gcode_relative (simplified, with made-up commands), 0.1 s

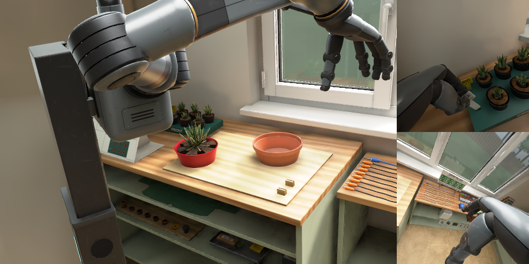R 382 -449 1290, 0 0 -100, 100 0 0, 96, tips 17 -13 122, 29 106 123, 6 107 125, -18 107 121. L 380 757 922, 19 -23 -95, -86 -51 -4, 0, tips 17 -37 123, 24 -52 125, 6 -51 124, -14 -42 56. Base. Camera -189 -998 1520, 37 84 -39, 89 -44 -10

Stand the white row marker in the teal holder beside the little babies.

T2 G91 G1 X-0.7 Y0.9 Z-2.0 A0.4 B-1.0 C-1.5 S0.0
